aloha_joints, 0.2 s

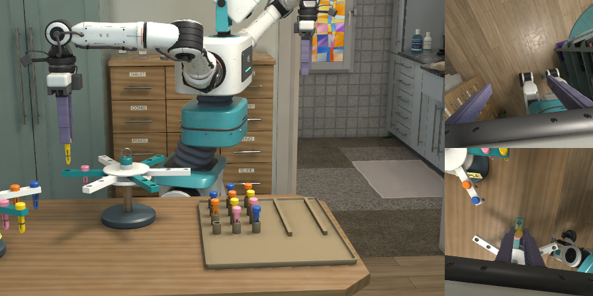R joints 160 64 22 85 66 92 3, -208 -616 219, 0 0 -100, -20 98 0, 19. L joints 139 48 -101 117 130 -98 69, 320 190 292, 0 0 -100, 0 -100 0, 128. Torso joints 356. Base. Camera 495 -2139 620, -19 95 -25, 98 20 0
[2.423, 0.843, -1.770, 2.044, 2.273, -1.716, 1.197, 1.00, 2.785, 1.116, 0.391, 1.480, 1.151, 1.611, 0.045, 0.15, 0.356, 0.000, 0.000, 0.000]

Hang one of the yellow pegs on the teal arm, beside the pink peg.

[2.423, 0.843, -1.770, 2.046, 2.271, -1.715, 1.198, 1.00, 2.774, 1.146, 0.380, 1.485, 1.184, 1.617, 0.028, 0.00, 0.356, 0.000, 0.000, 0.000]
